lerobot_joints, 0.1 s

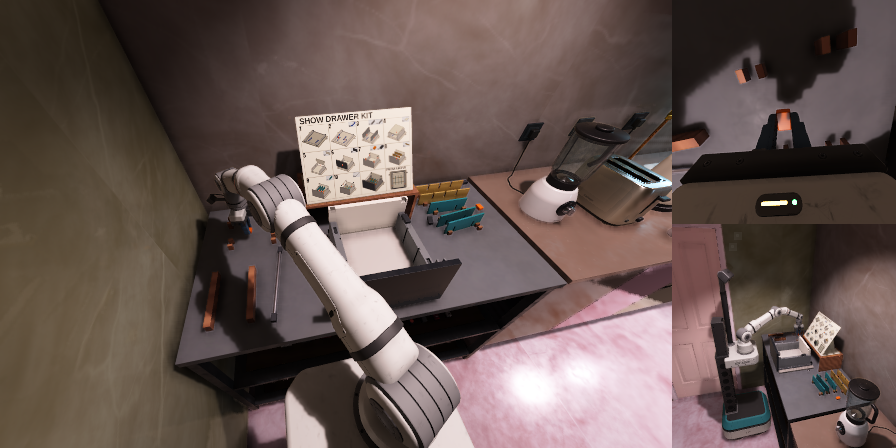R joints -27 65 53 0 63 -54, 705 329 53, 0 0 -100, 99 -16 0, 19. Torso joints 566. Base. Camera 4 134 739, 68 -15 -71, -21 -98 0
{"j1.pos": -27.1, "j2.pos": 64.6, "j3.pos": 52.8, "j4.pos": -0.1, "j5.pos": 62.7, "j6.pos": -53.8, "grip.pos": 17, "t1.pos": 565.6, "forward.pos": 0.0, "left.pos": 0.0, "turn_left.pos": 0.0}

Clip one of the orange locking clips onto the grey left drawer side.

{"j1.pos": -25.8, "j2.pos": 55.8, "j3.pos": 67.2, "j4.pos": 0.4, "j5.pos": 57.5, "j6.pos": -46.8, "grip.pos": 0, "t1.pos": 565.6, "forward.pos": 0.1, "left.pos": 0.0, "turn_left.pos": 0.0}
